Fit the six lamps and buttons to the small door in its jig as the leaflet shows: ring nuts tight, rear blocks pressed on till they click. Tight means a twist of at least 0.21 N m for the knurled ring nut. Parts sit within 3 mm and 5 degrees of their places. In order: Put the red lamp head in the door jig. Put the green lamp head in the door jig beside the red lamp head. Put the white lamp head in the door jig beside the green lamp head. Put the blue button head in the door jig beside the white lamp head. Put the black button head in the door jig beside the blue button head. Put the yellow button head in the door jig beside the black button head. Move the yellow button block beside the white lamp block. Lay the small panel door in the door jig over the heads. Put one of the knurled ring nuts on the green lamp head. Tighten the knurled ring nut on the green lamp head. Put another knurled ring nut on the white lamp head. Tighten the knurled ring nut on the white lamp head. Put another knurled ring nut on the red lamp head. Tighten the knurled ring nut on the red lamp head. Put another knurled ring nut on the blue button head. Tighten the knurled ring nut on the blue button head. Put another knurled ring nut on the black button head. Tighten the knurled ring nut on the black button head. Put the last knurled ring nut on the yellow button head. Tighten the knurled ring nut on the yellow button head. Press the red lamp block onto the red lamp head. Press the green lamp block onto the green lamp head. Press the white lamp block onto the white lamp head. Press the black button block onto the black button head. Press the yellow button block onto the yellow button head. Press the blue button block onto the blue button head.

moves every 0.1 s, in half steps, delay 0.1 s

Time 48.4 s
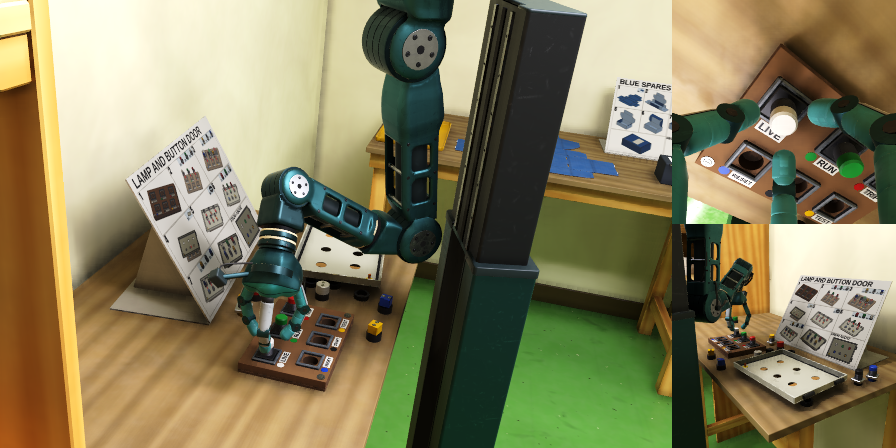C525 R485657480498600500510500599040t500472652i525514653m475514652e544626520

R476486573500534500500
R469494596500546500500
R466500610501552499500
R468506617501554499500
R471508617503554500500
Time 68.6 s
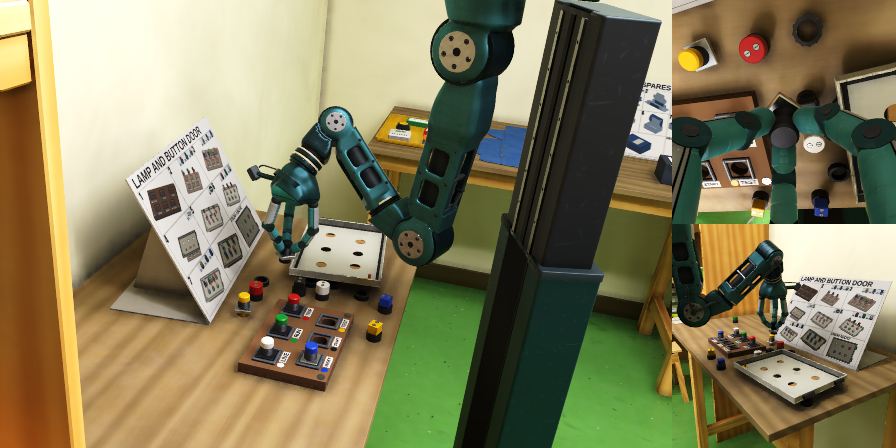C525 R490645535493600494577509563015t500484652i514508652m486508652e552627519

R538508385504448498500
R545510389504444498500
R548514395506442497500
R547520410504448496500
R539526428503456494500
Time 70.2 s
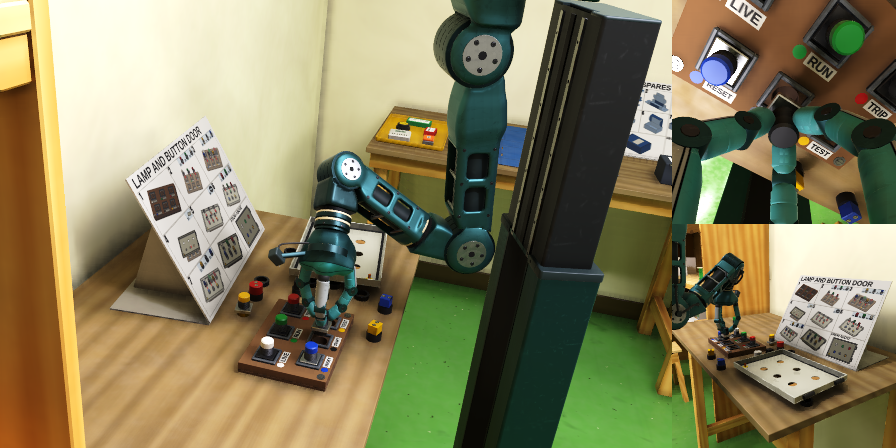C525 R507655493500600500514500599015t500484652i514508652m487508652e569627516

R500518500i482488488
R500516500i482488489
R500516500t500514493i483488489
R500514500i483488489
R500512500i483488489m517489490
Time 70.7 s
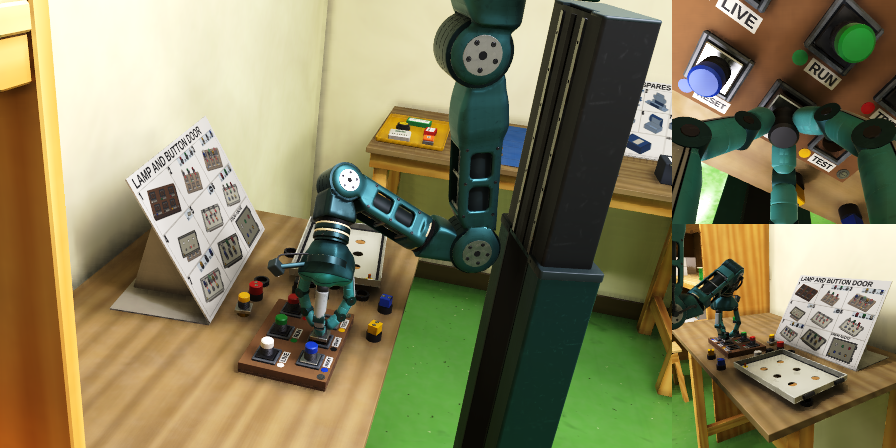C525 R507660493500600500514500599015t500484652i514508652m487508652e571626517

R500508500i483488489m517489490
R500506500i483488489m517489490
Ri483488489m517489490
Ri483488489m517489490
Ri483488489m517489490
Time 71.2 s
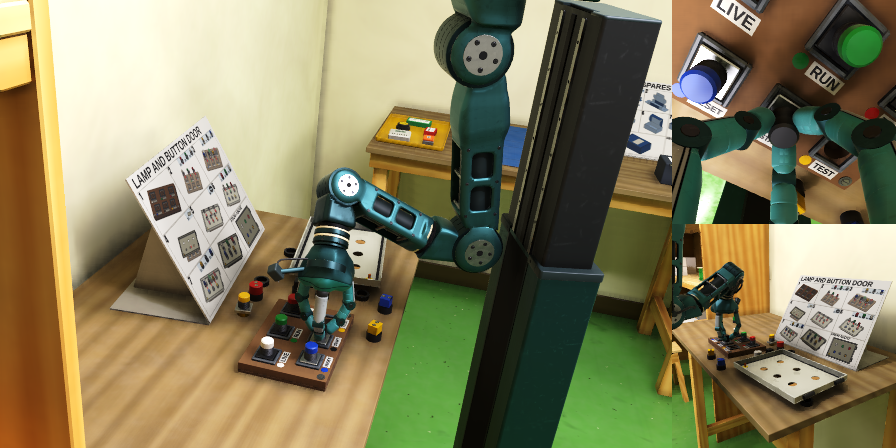C525 R507662493499600500514500599015t500484652i514508652m487508652e572626517

Ri483488489m517489490
Rt500511495i487491492m513492493
R500502500500502500500t500504499i495497498m505497498
Rt500499500i501500500m499500500
Rt500499500
R500502500t500498500i501501500m498501500
Rt500498500i502501500m498501500
R500498500t500494500i505503500m494503500
R500492500t500490500i509505500m491505500
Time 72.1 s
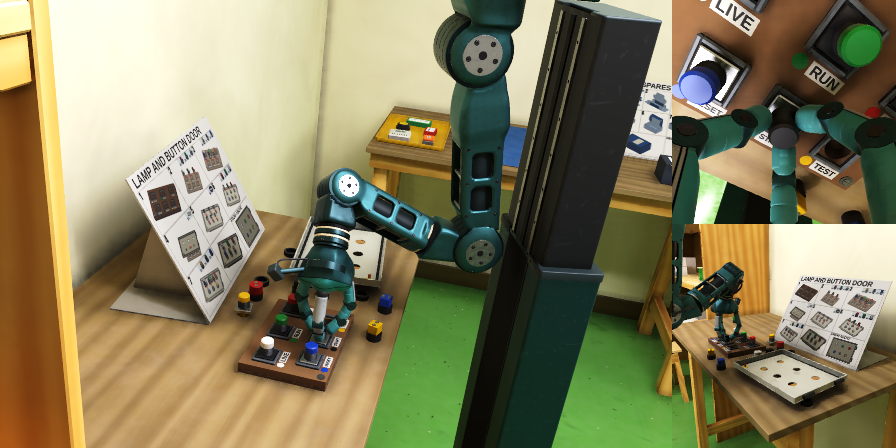C525 R507662493499600500515500599021t500481652i516509652m484509652e572626517

R500486500t500492500
R500478500i505503500
R499472501
R492464506500508500500
R481464512500520500500
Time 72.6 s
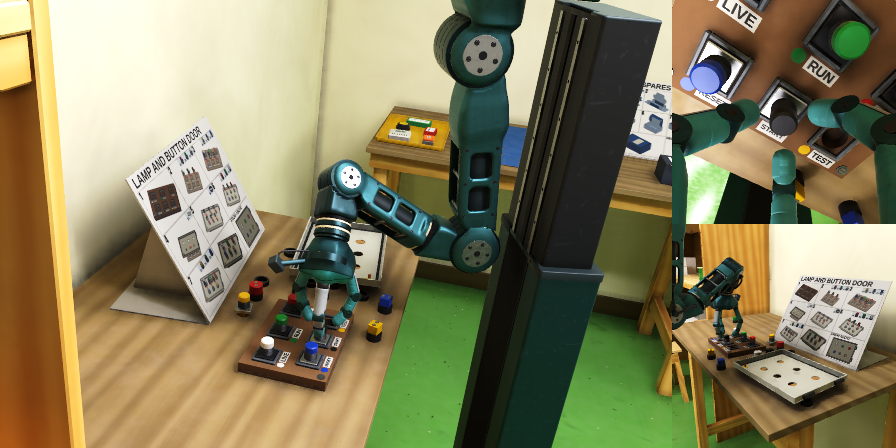C525 R507657493499600500515500599040t500471652i525514652m476514652e571626517

R454474529500544500500
R430484544500564500500
R417490554500574500500
R413494559500574500500
R413496559500568500500
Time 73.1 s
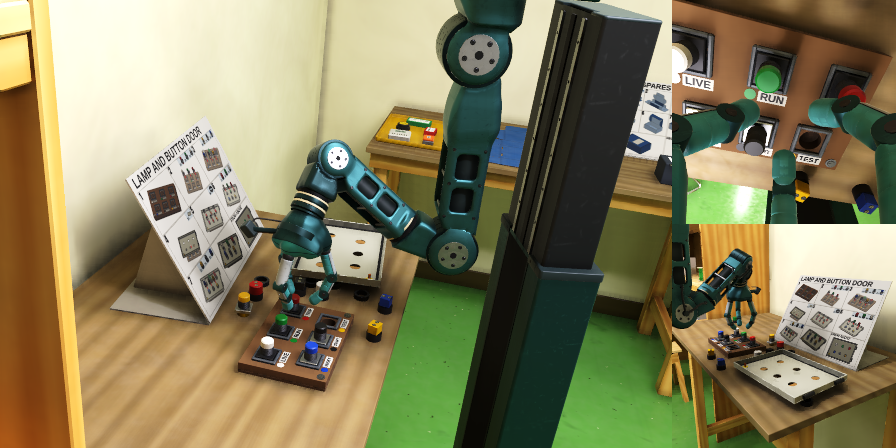C525 R494651502500600500557500582040t500471652i525514652m475514652e560627515

R419496553501562501500
R431500545501552501500
R444506538501542501500
R463518526501528501500
R481524512501514501500
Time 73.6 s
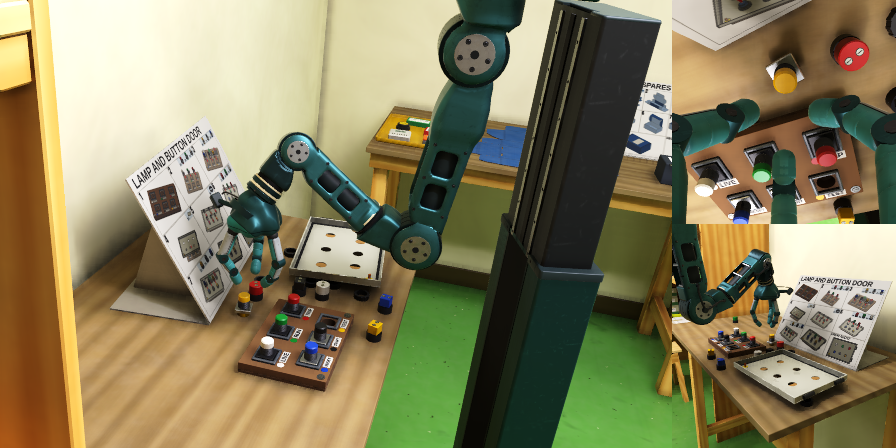C525 R473651516500600499591500541041t500471652i525514652m475514652e546627517

R494518503
R500506500
hold
hold
R501514501t500505500i496498500m504497500
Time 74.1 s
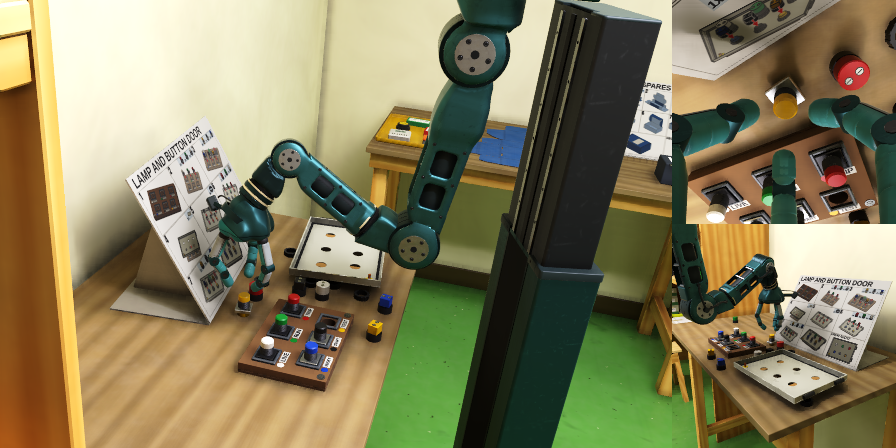C525 R471654517500600500593500535041t500471652i525514652m475514652e546627517

R501526501
R501532501t500505500i496498500
R500532500t500505500i496497500m505497500
R500530500t500505500i496497500
R500526500t500505500i496497500m504497500
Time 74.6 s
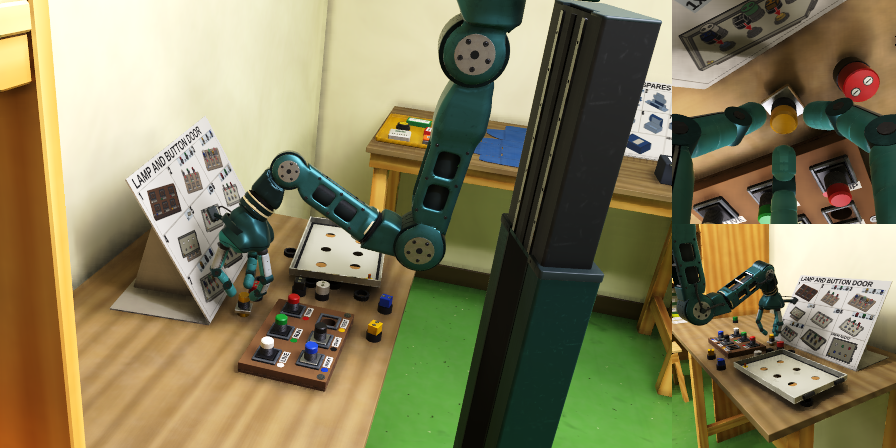C525 R471661518500600500593500536030t500477652i521512652m480512653e549627516

R500514500t500505500i495497500m505497500
Rt500505500i496497500m505497500
Rt500505500i495497500m505497500
R500498500t500503498i495497497m505497497
R500492500t500508495i488493493m512493493
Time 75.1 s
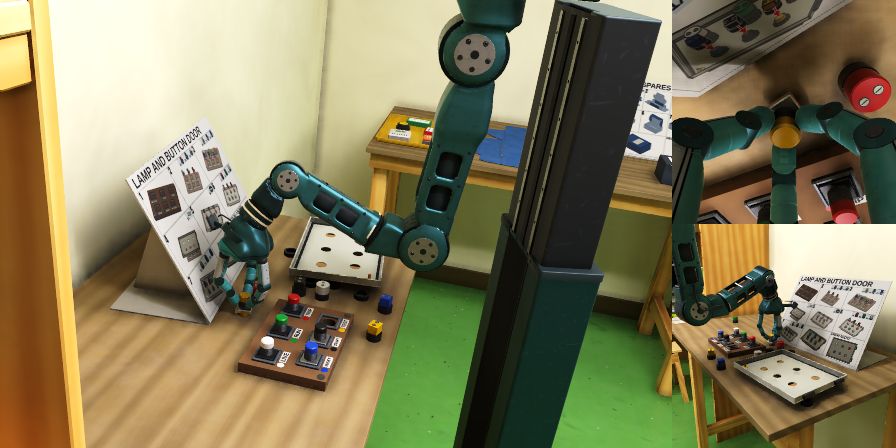C525 R471664518500600500593500536018t500483653i516509653m485509654e550627516

R500484500t500514492i482490488m518489488
R500474500t500515492i481489488m519489488
R500466500t500514493i482490489
R500464500501502499500m518490489
R500466500
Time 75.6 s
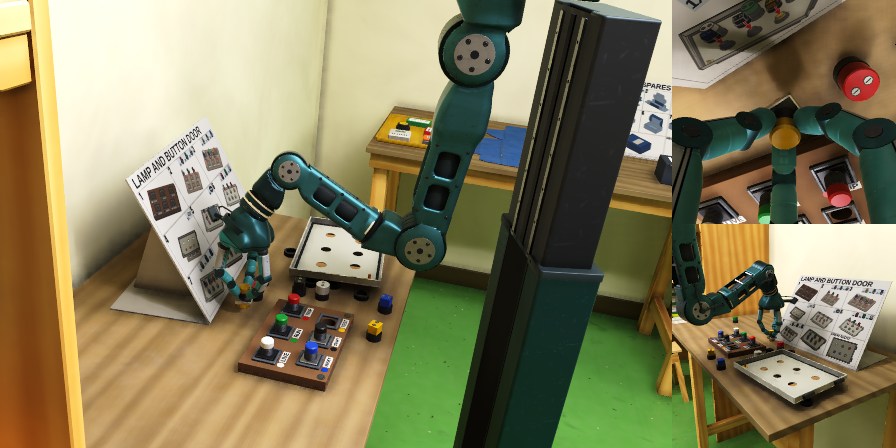C525 R471659518499600500593501536016t500484652i515508652m486508652e548627516

R500480500
hold
R500500500
hold
R500496500
R500478500
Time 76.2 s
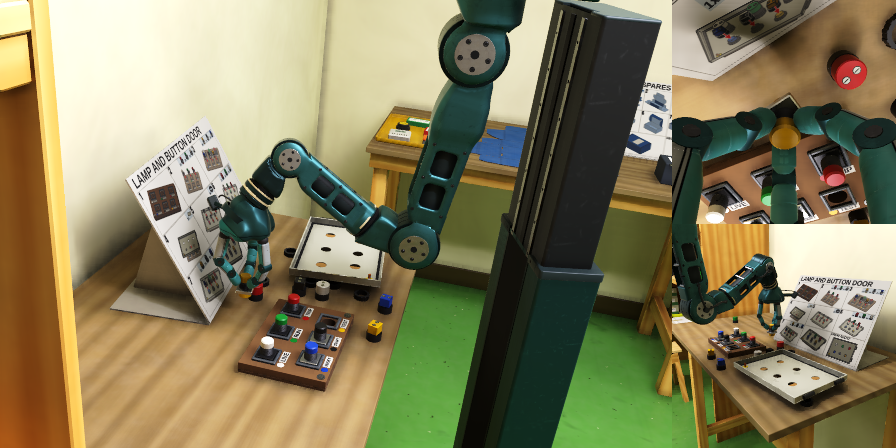C525 R471654518500600501594500535016t500484652i515508652m486508652e546627517

R500458500
R500454500
R500460500
R500478500
R500492500
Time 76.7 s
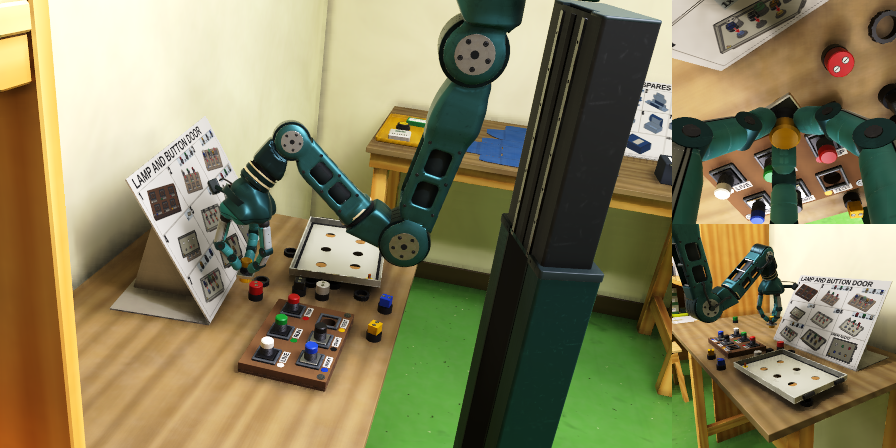C525 R471645518500600501594500535016t500484652i515508652m486508652e541626517

hold
hold
B499500500
B492500500
R500500500 B479500500
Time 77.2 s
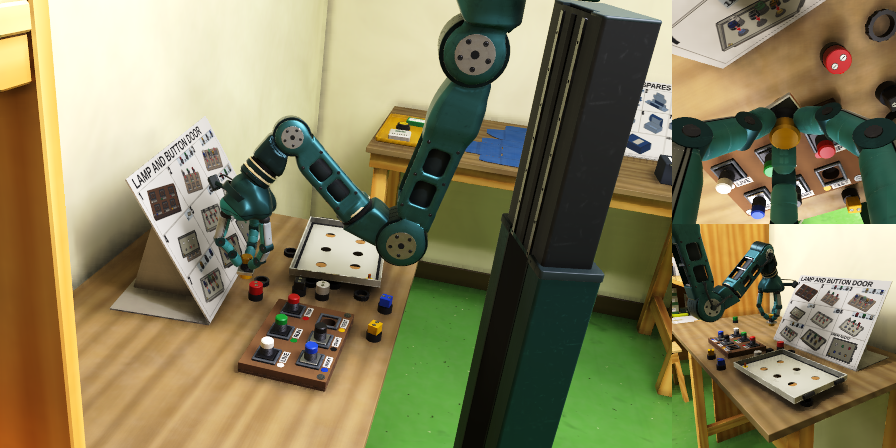C525 R471644518500600501594500535016t500484652i515508652m486508652e540626517

B465500500
B454500500
B445500500
B440500500
B441500500
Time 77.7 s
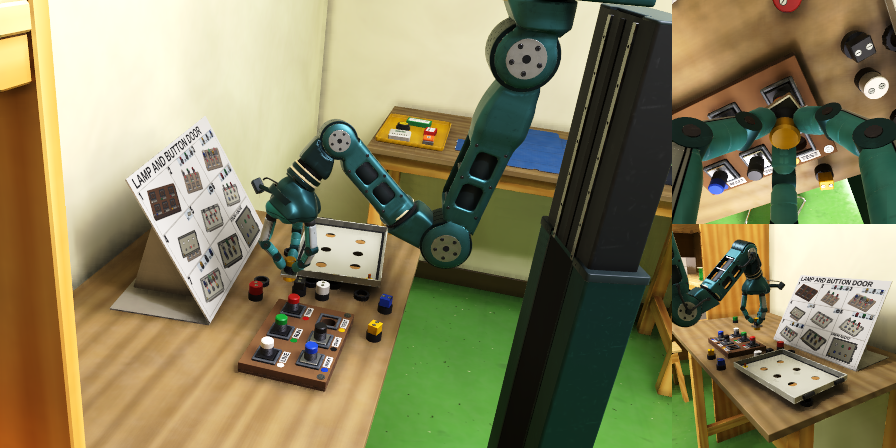C525 R495644519500600501594500535016t500484652i515508652m486508652e560626518

B445500499
B453500499
B465500500
B479500500
B493500502
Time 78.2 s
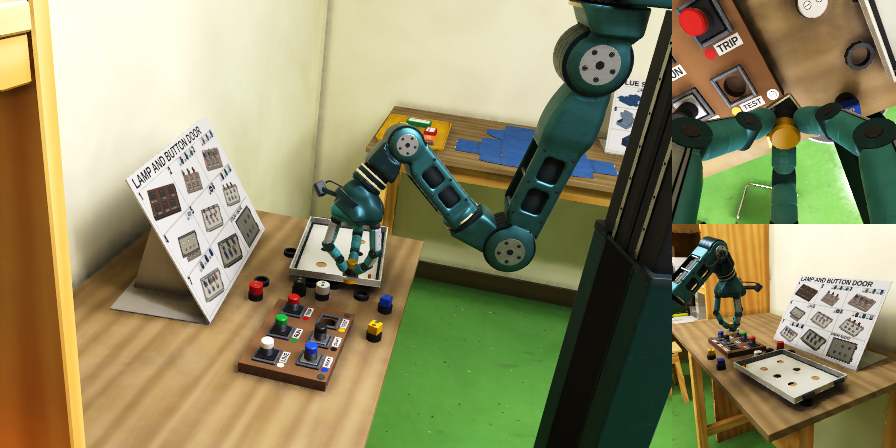C525 R521643520500600500594500535016t500484652i515508652m486508652e588626519

B504500510
B511500523
B517501538
R500500497500498500500 B522501551
B525501560
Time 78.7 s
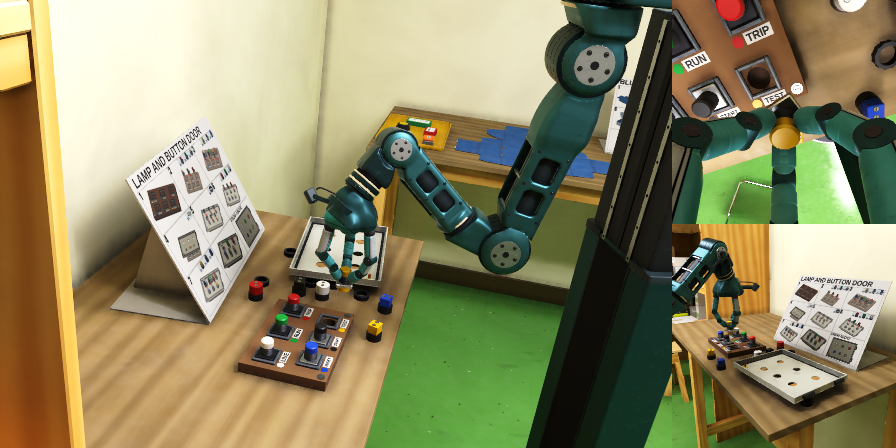C525 R516644511500600500590500543016t500484652i515508652m486508652e585626517

B528502567
Ri483489489m517489489 B530502572
Ri483489489m517489489 B531502572
R500500497i483489489m517489489 B529502568
Ri483489489m517489489 B527502563
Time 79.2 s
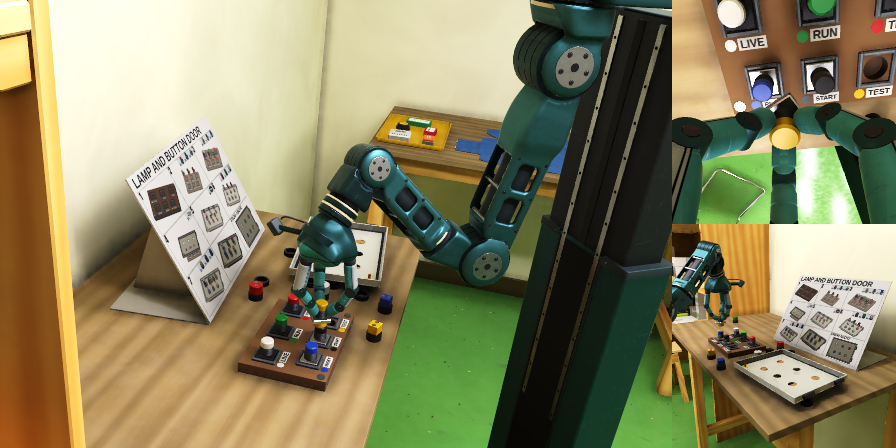C525 R505644480500600500576500565015t500484652i515508652m486508652e572626504

R503498500i483489489m517489489 B523501554
Ri483488489m517489489 B518501543
Ri483488489m517489489 B513501530
R502498504i483488489m517489489 B507501515
Ri483488489m517489489
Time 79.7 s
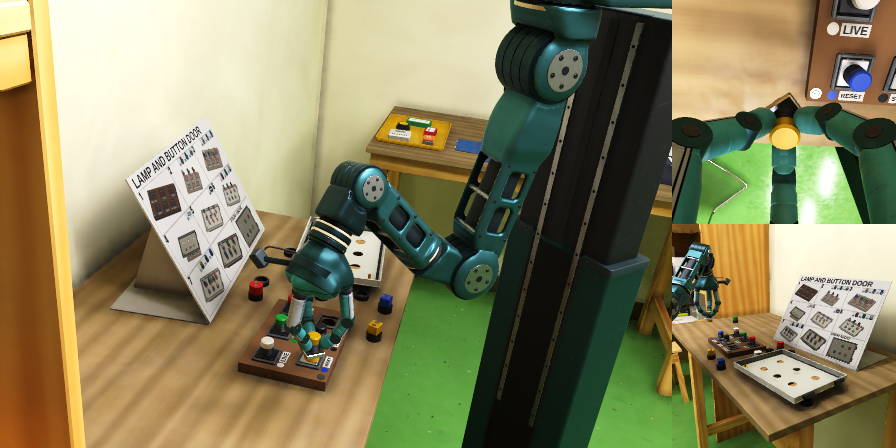C525 R504644458500600501564500577015t500484652i515508652m486508652e564626493

R502498504i483488489m517489489
Ri483488489m517489489
Ri483488489m517489489
Ri483488489m517489489
Ri483488489m517489489
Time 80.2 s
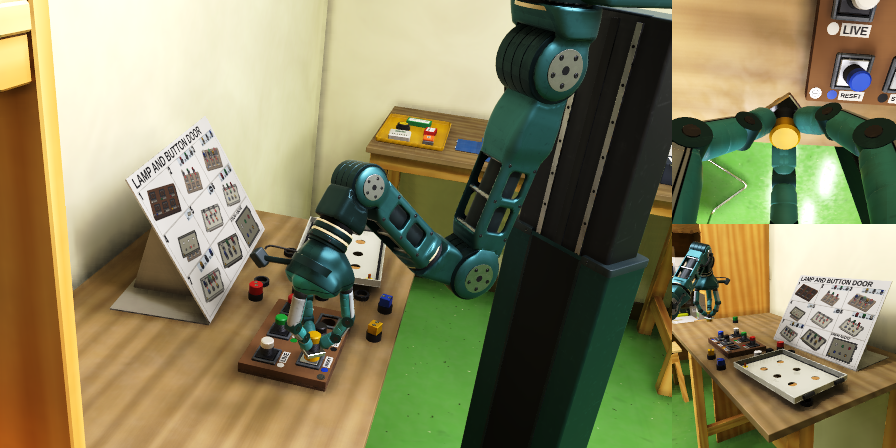C525 R504644459500600500564500577015t500484652i515508652m486508652e564626492

Ri483488489m517489489
Ri483488489m517489489
Ri483488489m517489489
Ri483488489m517489489
R502494513500504500500i483488489m517489489
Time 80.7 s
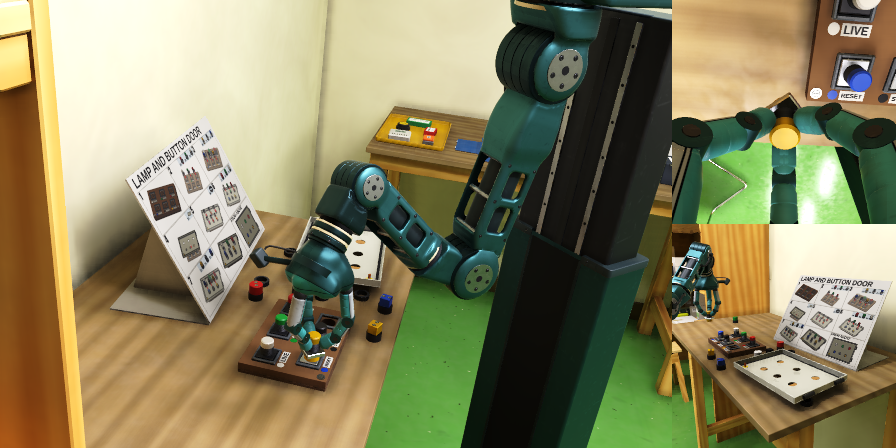C525 R504644459500600500564500577015t500484652i515508652m486508652e564626492

R504482534500512500500i483488489m517489489
R510476563500522500500i483488489m517489489
R515476590500532500500i483488489m517489489
R517486608500540500500i483488489m517489489
R519502615501544499500i483488489m517489489
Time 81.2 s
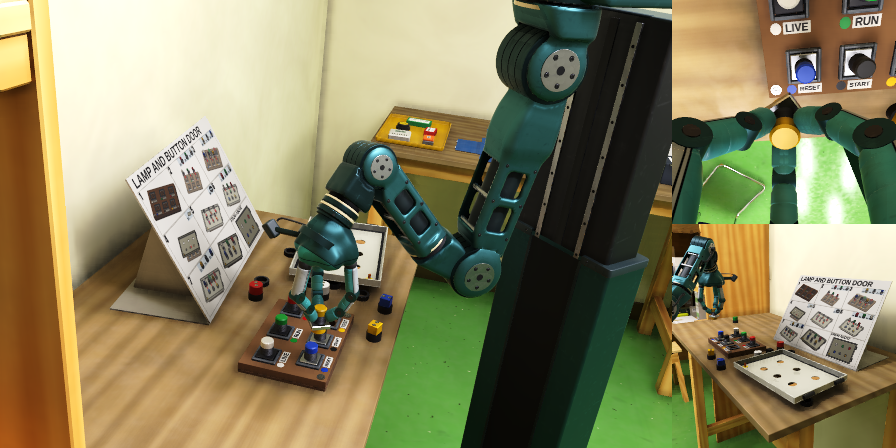C525 R506639475500600500578501563015t500484652i515508652m486508652e566626495

R517518614501546499500i483488489m517489489
R516532607501548499500i484488489m517489489
R515544593503542500500i484488489m516489489
R511552573503534500500i484488489m516489489
R506550549501522501500i484488490m516489490
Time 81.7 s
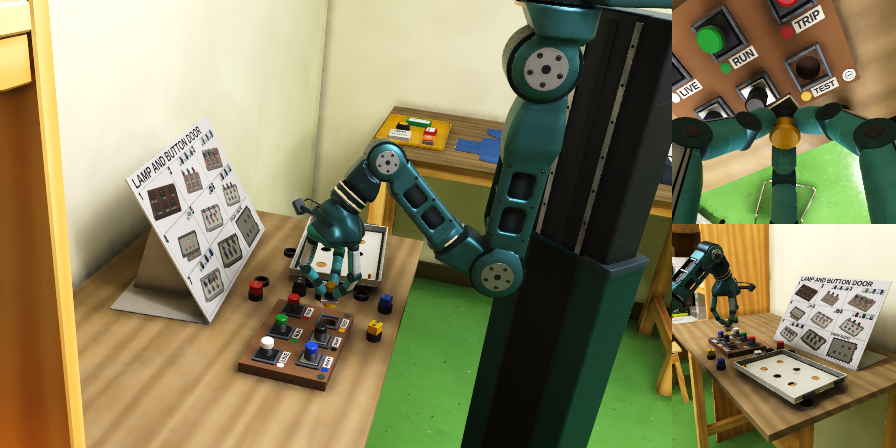C525 R511647502500600499596500527015t500484652i515508652m486508652e579627499

R503544527501512501500i484487490m516489490
R502530510i484487490m516489490
R500514503i484487490m516489490
Ri484487489m516489490
R500500500i484487489m516489490
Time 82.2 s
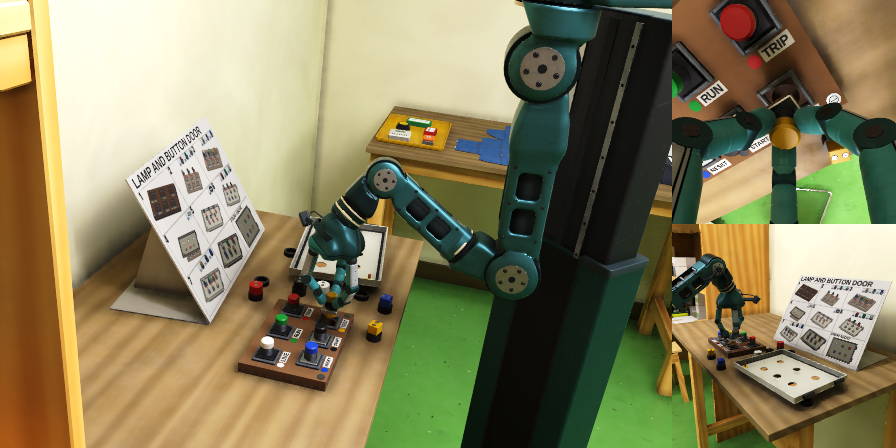C525 R511655508500600500598500519015t500484652i515508652m486508652e586627497

Ri484487489m516489490
R500504500i484487489m516489490
R500510503503500500500i484487490m516489490
R500516503i484487490m516489490
R499518501i484487489m516489490
R500518500i484487489m516489490
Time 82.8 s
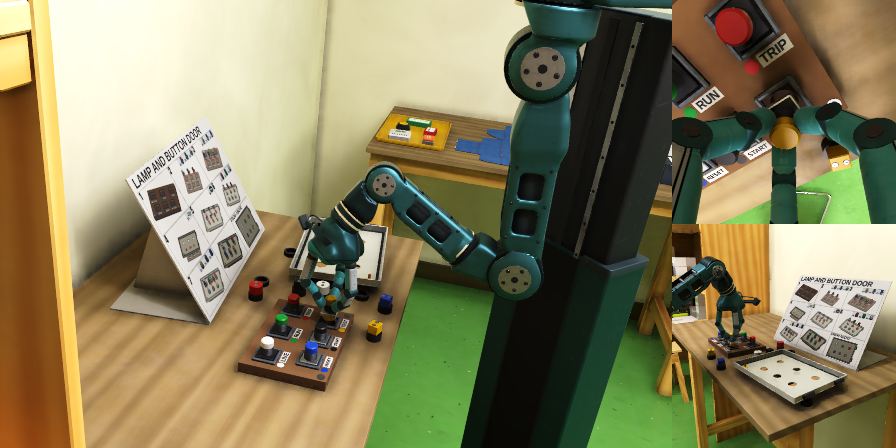C525 R511657508500600501598500519015t500484652i515508652m486508652e587627497

R500516500i484487489m516489490
R500514500i484487489m516489490
R500512500i484487490m516489491
R500510500i484487490m516489491
R500508500i484487490m516489490
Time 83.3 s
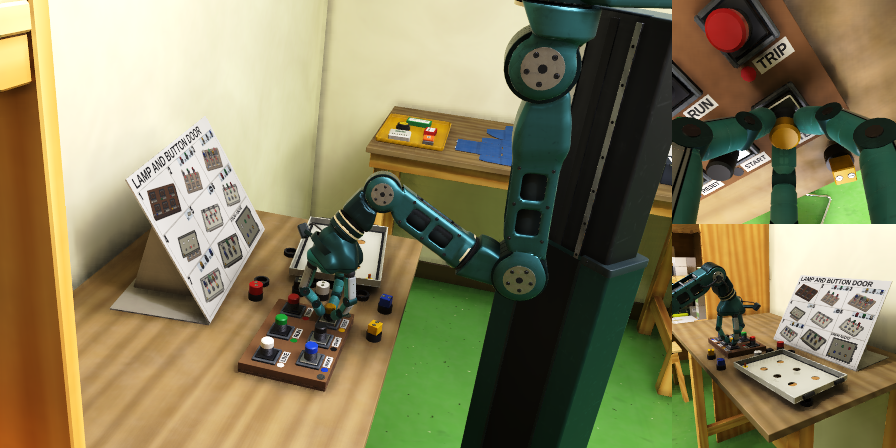C525 R511661508500600501598500519015t500484652i515508652m486508652e588627496

Ri484487490m516489490
Ri484486489m516489490
Ri484486489m516489490
Ri484486489m516489490
Ri484487490m515489490
Rt500507497i492493496m507495496
Rt500499500i500500501m500500501
Ri501500500m499500500
Rt500498500i501501500m499501500
Ri502501499m498501499
Rt500497500i503502500m497502500
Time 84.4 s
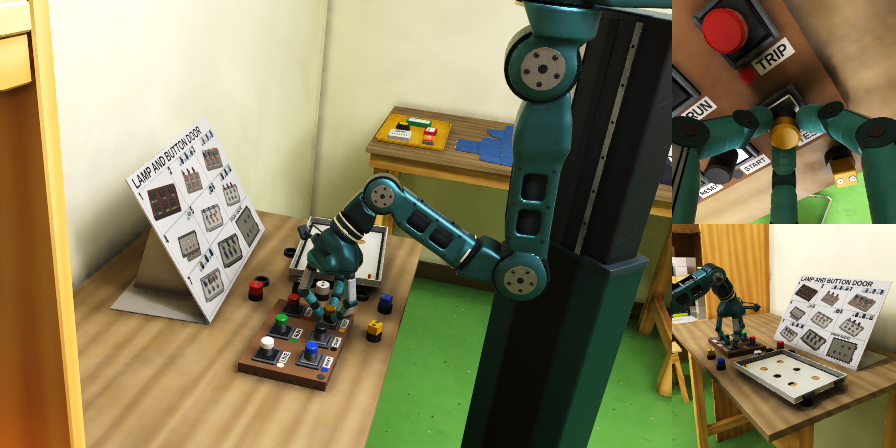C525 R511662508500600501598500519020t500482652i517510653m485509652e589627496

R500496500t500491500i508505500m491505500
R500490500t500486500i512507500m488507500
R500480500i509505500
R500472500
R506470497501494501500i502501500
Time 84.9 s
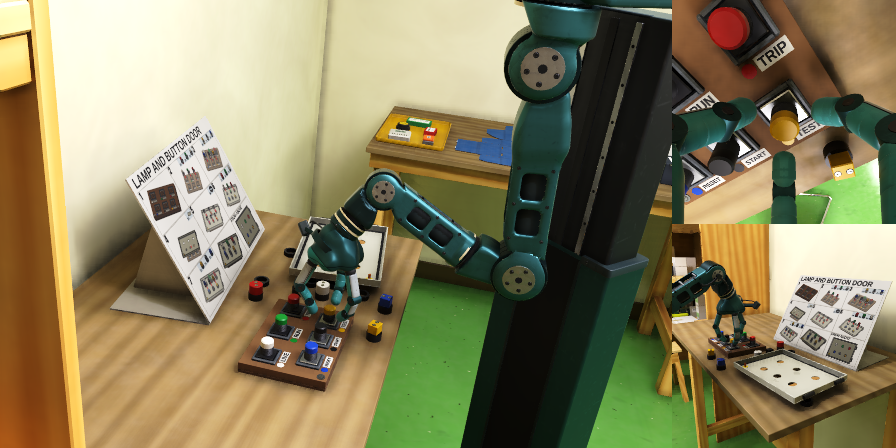C525 R511659508500600501598500519046t500468652i527516652m473515652e588627496

R517470494500488503500
R539484487499476501500
R564504483500464500500
R577516487500462500500
R573516494499468499500
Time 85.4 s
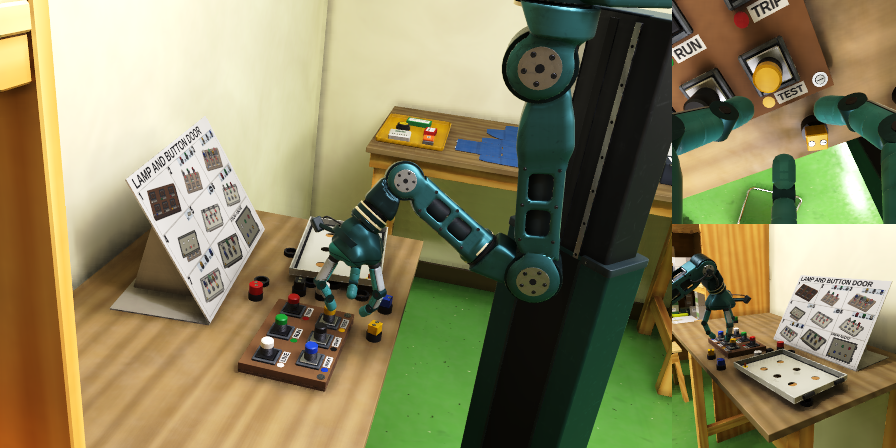C525 R522656505498600501592501539049t500467652i529516652m472516652e594626494

R554518498498478496500
R530524500498488496500
R514520502
R504510501
R500502500500500500500
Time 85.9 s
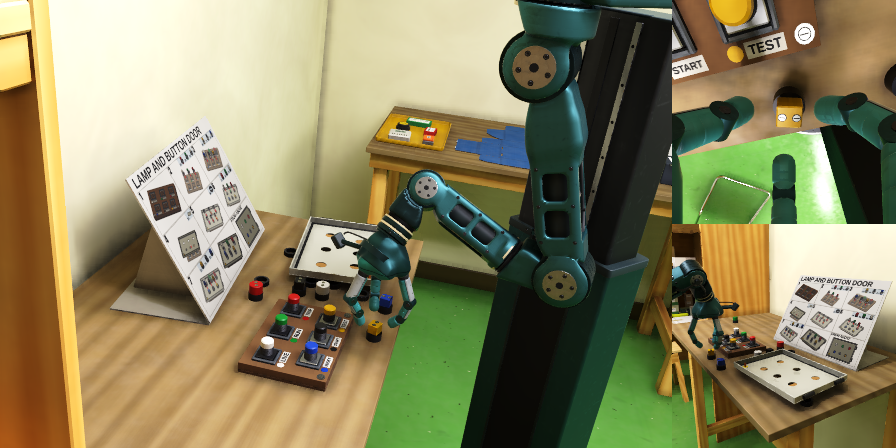C525 R532660505500600500585500552049t500467652i529516652m472516652e604623487

hold
hold
R500508503t500504500i496498500m503498500
R503520506
R503530506501500499500t500504500i496498500
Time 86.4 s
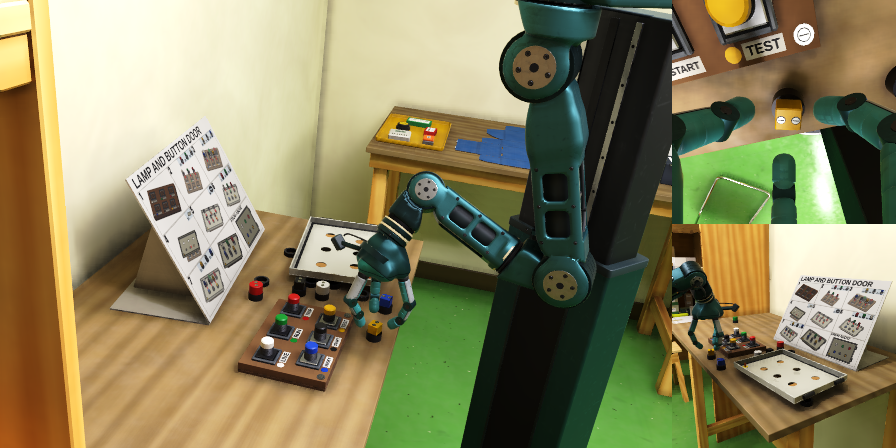C525 R532662505500600500585500552046t500469652i527516652m473516652e604623487

R503532503t500504500i496498500m503498500
R501530501t500504500i496498500m503498500
R500526500t500504500i496498500
R500518500t500504500i496498500m503498500
R500508500t500504500i496498500m503498500
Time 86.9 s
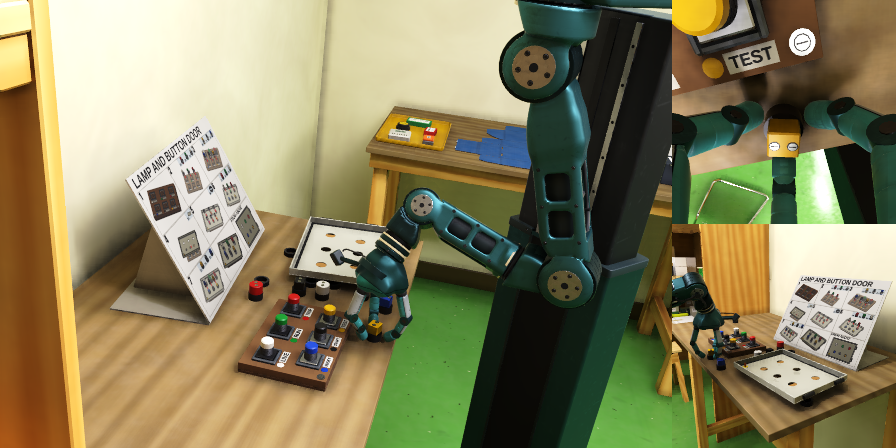C525 R532670506500600500585499552034t500475652i522512652m477513652e605622485

Rt500504500i496498500
Rt500504500i496498500m503498500
R500494500t500501500i498499500m503498500
R500488500t500499500i501500500m503498501
R500478500t500501500i497498499m501500500
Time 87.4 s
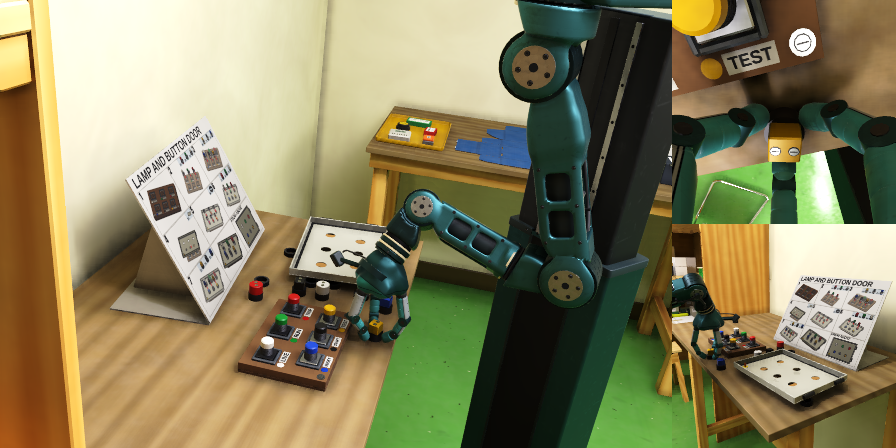C525 R533669506500600500585500552027t500479652i519511653m481511652e605622485

R500468500t500513495i484491492m513492493
R500464500t500521490i474485484m523487485
R500464500m523487485
R500474500m522487486
R500488500
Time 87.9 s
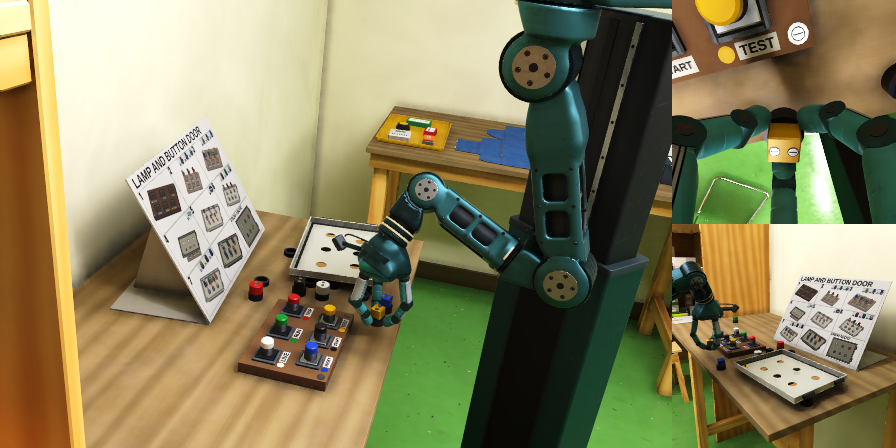C525 R533661506500600501585500552022t500481652i517510652m483510651e604623486

Rm522488487
hold
hold
R495492506500502500500
R489476517499508499500
R477486536499516499500
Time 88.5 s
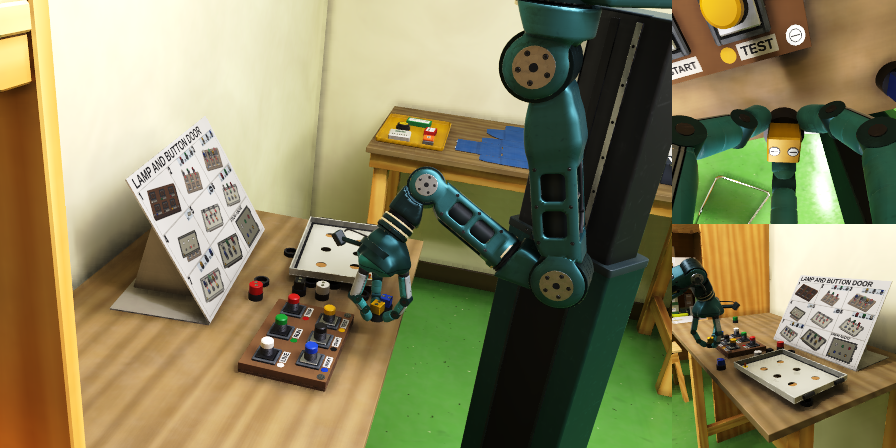C525 R532659507500600500586500551022t500481652i517510652m483510651e603623487

R462514562497526497500
R457534580497532497500
R460538585500532497500t500520489i475486483m523487486
R469532569503524500500t500522487i472484480m526485483
R476522543504516504500t500525486i469483478m529484481
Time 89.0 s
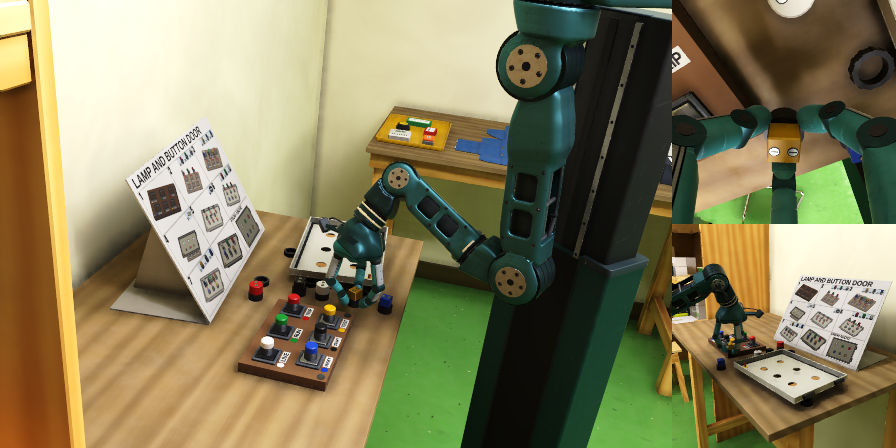C525 R522664525502600498596498528022t500481652i517510652m482510651e588627492

R485524519504508504500t500526485i468482476m530483479
R494530503t500523488i471484480m527485483
R498524496t500518491i476487486m521488488
R500510497i476487486
R500502500i476487485
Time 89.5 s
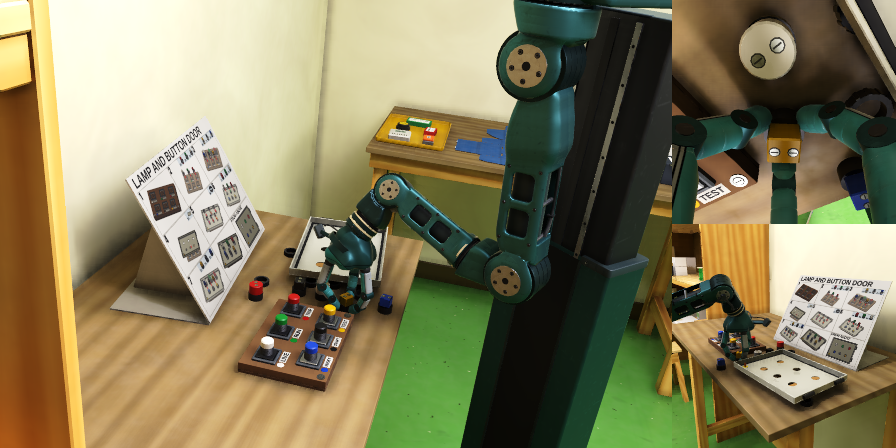C525 R519670529501600500597500523022t500481652i517510652m482510651e587627493

Rt500519490i474486484m523487486
Ri475487485m522487487
Rt500509496i488493494m511494495
Rt500499500i500500501m500500501
Ri501500500m499500500
Rt500499500i501501500m499501500
Rt500499499i502501499m498501499
Rt500497500i503502500m497502500
R500496500t500491500i509505500m492505500
R500490500t500491501i510506501m494504501
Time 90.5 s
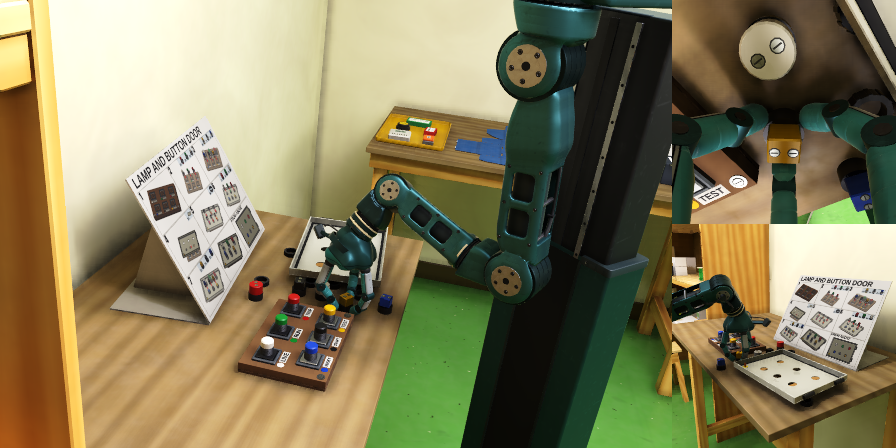C525 R520670529500600500597500523029t500478652i519511652m479512652e587627493

R499480501i507504500
R499472501t500498500i502501500
R497462500500496503500
R493450502500492506500
R478448507499472518500
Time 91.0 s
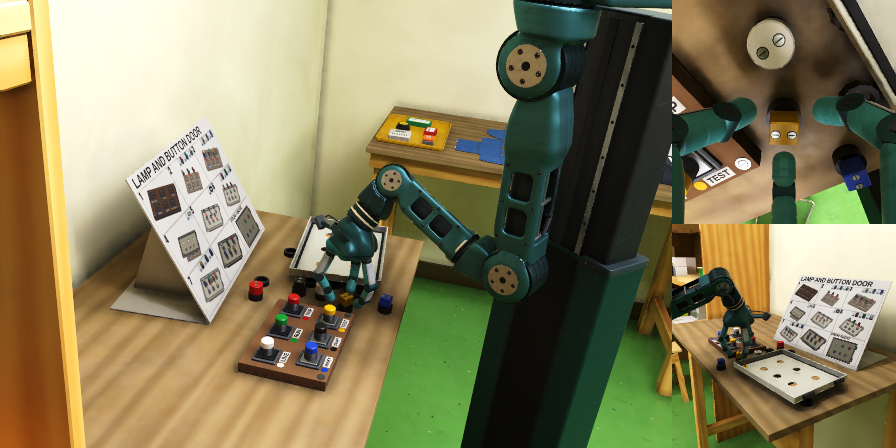C525 R519664529499600500597501524045t500469652i527516652m473515653e585627494

R455456513502442537500
R440466521508424548500
R430474526514420553500
R430478523519428550500
R436480520520440546500
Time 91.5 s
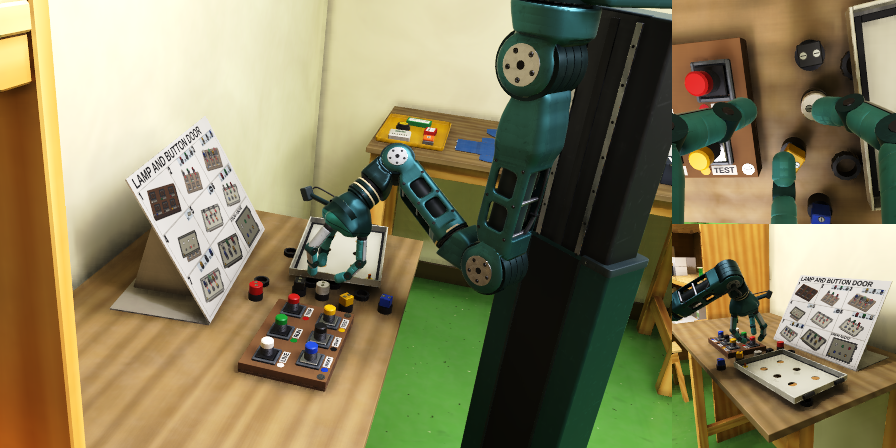C525 R506653533467594496567526570045t500469652i527516652m473515653e577627501

R452484513520454537500
R473492508515466528500
R489496503511480518500
hold
hold
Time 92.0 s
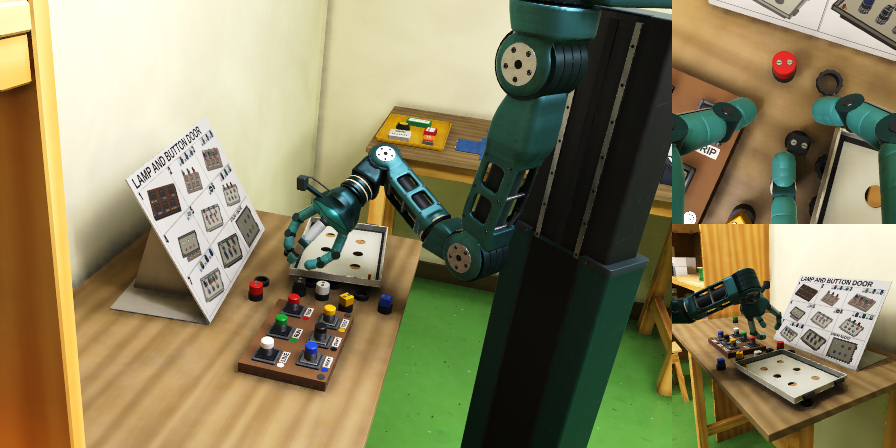C525 R494649536441580492525527593045t500469652i527516652m473515653e572627508

hold
B499500499
B491500493
B478500484
B464500481
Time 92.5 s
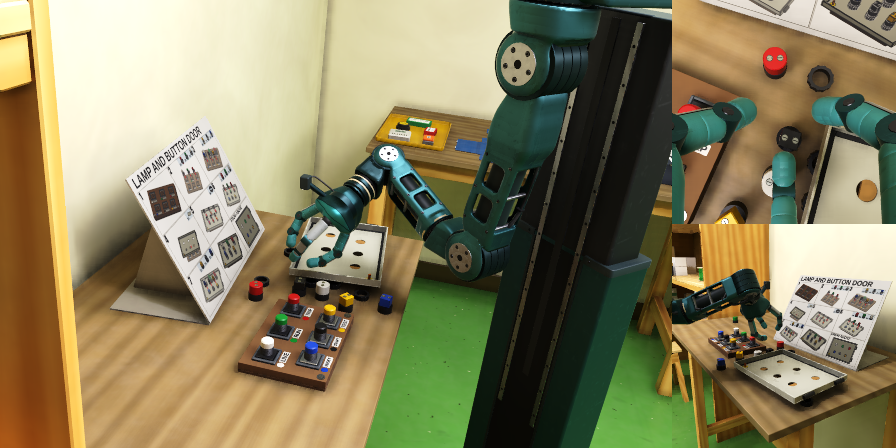C525 R497649540441581495528527592045t500469652i527516652m473515653e573627509

B453500479
R509496505 B444500471
R506498503 B441500466
B442500464
B446500465
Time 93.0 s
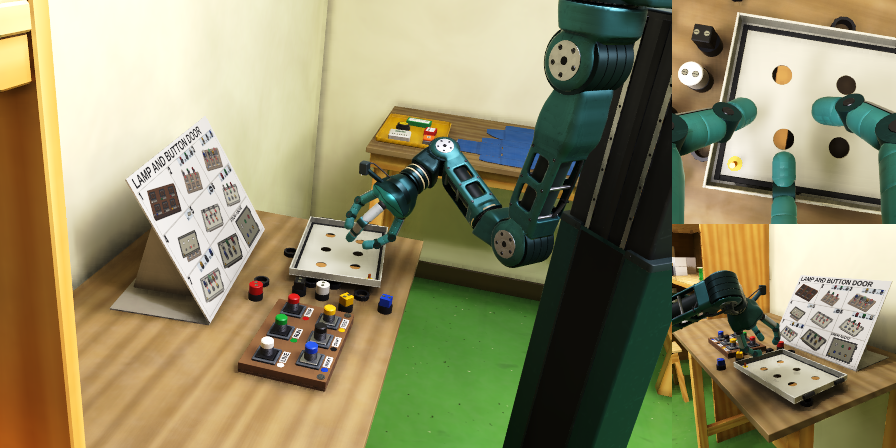C525 R528649566440580502539527588045t500469652i527516652m473515653e597627524

B454500469
B466499477
B479499486
R493502496
hold
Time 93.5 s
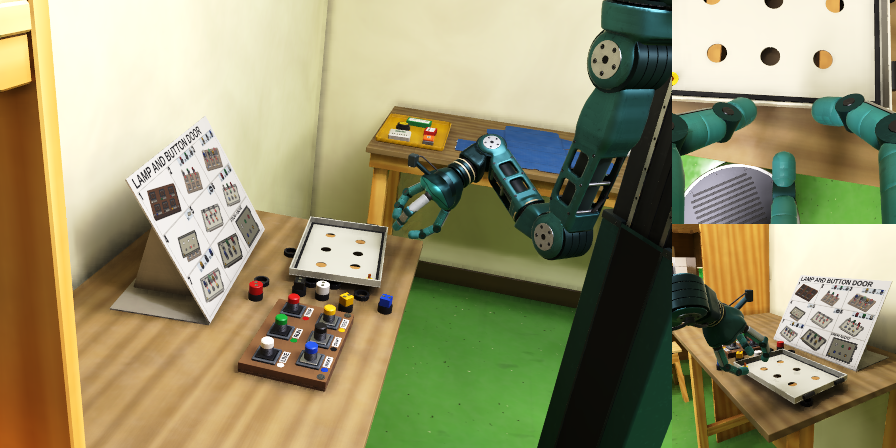C525 R551649581440580507547528584045t500469652i527516652m473515653e618627534

hold
hold
hold
hold
hold
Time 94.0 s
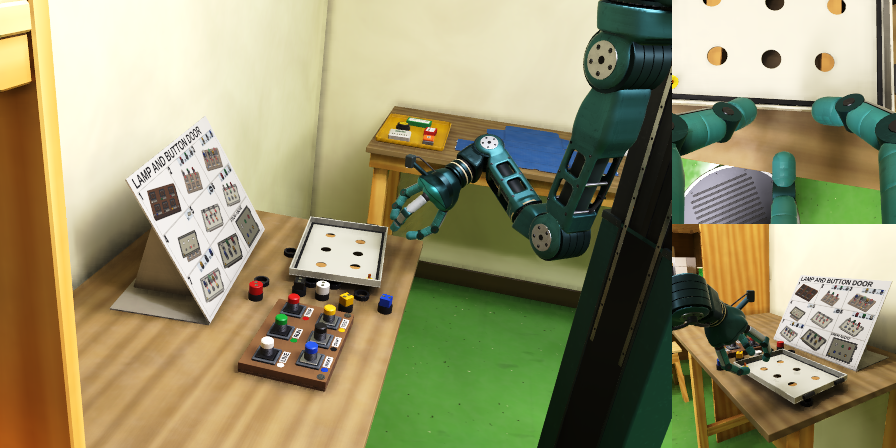C525 R549649581441580507547527584045t500469652i527516652m473515653e618627534

hold
R485494502513486509500 B500500500
R469488507531470520500
R459492509549456532500
R459502506562450538500
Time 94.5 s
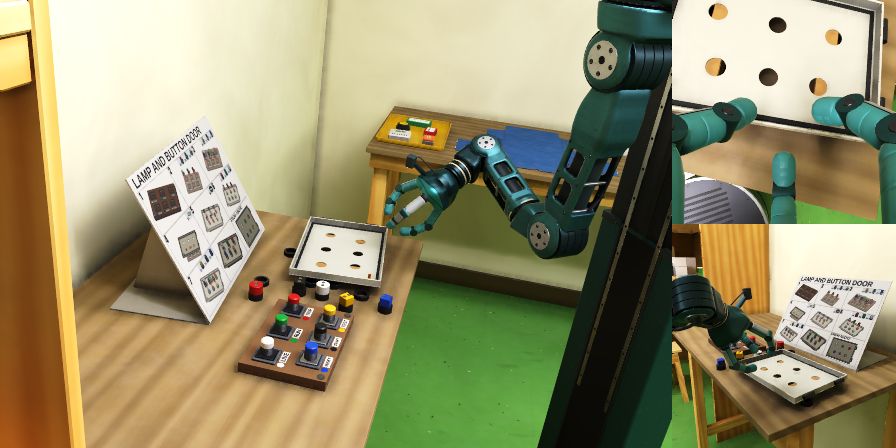C525 R545647582432572510532517593045t500469652i527516652m473515653e617627535

R488524495568454538500
R522544482568462538500
R540556477561470534500
R544566478551478528500
R531564485535488518500
